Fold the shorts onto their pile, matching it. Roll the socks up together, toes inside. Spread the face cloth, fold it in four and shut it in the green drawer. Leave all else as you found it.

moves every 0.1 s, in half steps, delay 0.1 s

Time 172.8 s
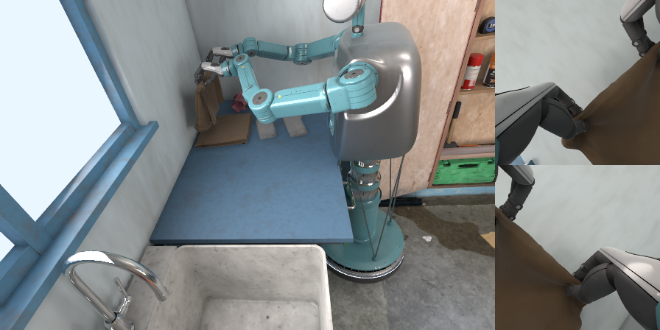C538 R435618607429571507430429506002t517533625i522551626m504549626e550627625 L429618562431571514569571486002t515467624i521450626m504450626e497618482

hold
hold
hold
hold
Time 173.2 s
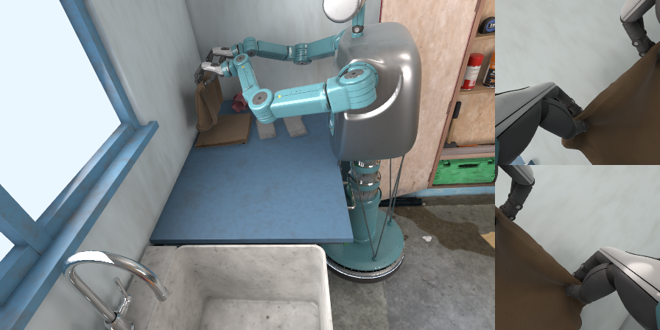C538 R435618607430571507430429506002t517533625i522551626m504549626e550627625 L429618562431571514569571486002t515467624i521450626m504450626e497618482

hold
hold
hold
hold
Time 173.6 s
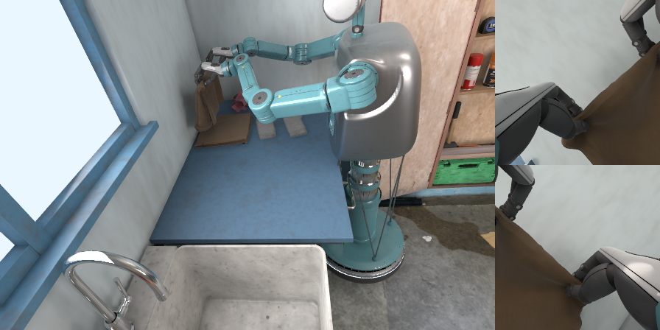C538 R435618607430571507430429506002t517533625i522551626m504549626e550627625 L429618562431571514569571486002t515467624i521450626m504450626e497618482

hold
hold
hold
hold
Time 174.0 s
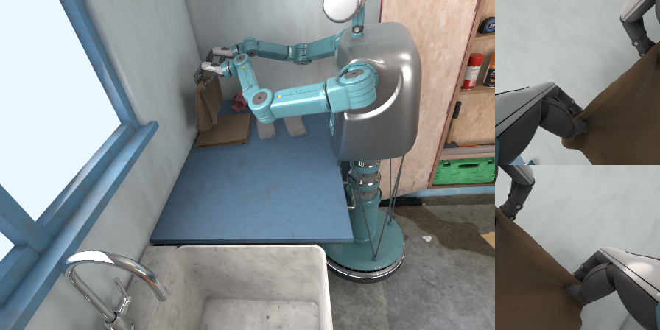C538 R435618607430571507430429506002t517533625i522551626m504549626e550627625 L429618562431571514569571486002t515467624i521450626m504450626e497618482

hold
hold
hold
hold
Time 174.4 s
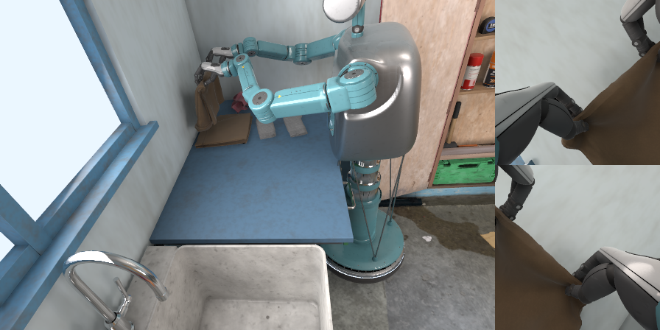C538 R435618607430571507430429506002t517533625i522551626m504549626e550627625 L429618562431571514569571486002t515467624i521450626m504450626e497618482

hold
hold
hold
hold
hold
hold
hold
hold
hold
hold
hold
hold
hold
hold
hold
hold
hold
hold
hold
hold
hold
Li496529484
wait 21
R487504504 L486504502
R470508508 L470508508
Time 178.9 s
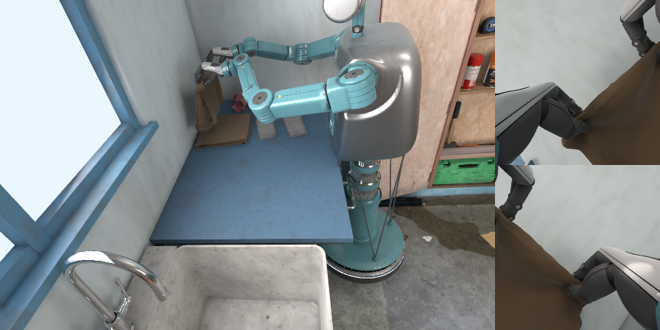C538 R435618607429571507430429506002t517533625i522551626m504549626e550627625 L429618562431571514569571486003t515467624i521450626m504450626e497618482

R463510507 L464510508
R464510508 L464512508e503484516
R464510508 L466512508e502476514
R466512508 L466512508e504474518
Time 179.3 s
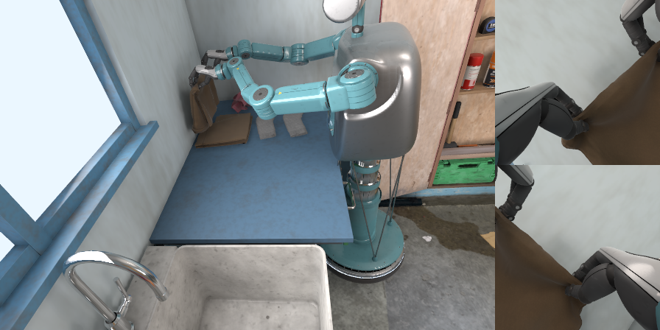C538 R427620609430571507430429506002t517533625i522551626m504549626e546626621 L421621564431571513569571486003t515467624i521450626m504450626e498616485

R469516506 L468514507e505478520
R474518506 L473516504e505484520
R480518505 L482518504e505490515
R486516502 L486518502e506496513
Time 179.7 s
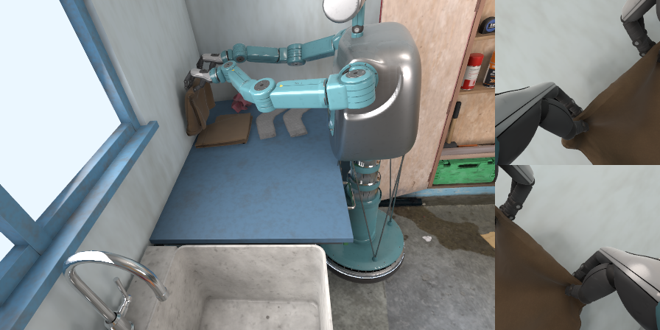C538 R420624610430571506430429506002t517533625i522551626m504549626e542624617 L414624565431571513569571486003t515467624i521450626m504450626e499611490

R490522503 L489520501e505502511
R492524502 L492522502
R494526501 L494526501
R496526500 L496526500
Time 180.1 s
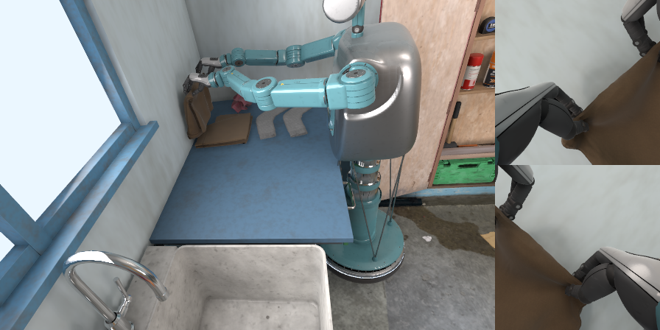C538 R418629610430571506430429506002t517533625i522551626m504549626e540625614 L412629566431571514569571486003t515467624i521450626m504450626e500611492

R498528501 L497528499
R500528500 L500526500
R504524500 L504524500
R511522499 L511524499
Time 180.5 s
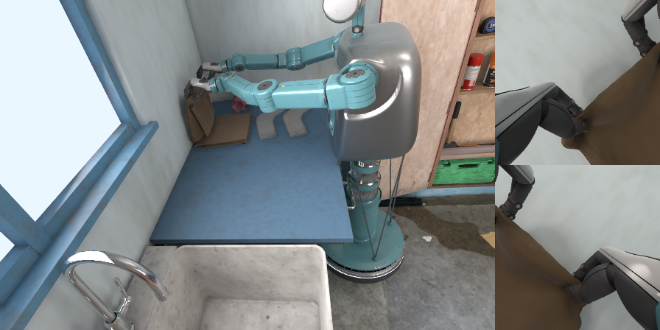C538 R418635610430571507430429506002t517533625i522551626m504549626e540628613 L412635566431571514569571486003t515467624i521450626m504450626e501614494

R519524498 L518524496
R523524498 L524524495
R525522497 L527524496
R527522496 L527524496
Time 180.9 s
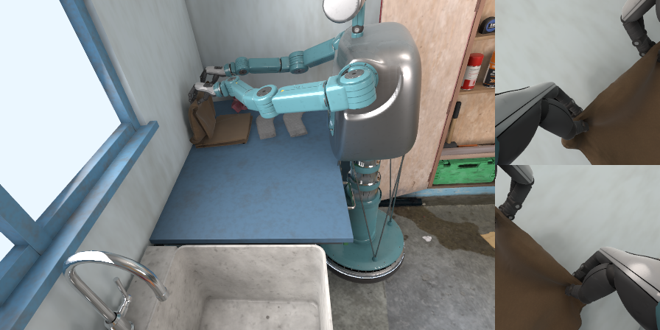C538 R422640610430571507430429506002t517533625i522551626m504549626e543633614 L416640565431571514569571486003t515467624i521450626m504450626e501618490

R527524496500498500500 L527524496
R525526497 L525524497
R525526497 L523524498
R525524497 L523526498
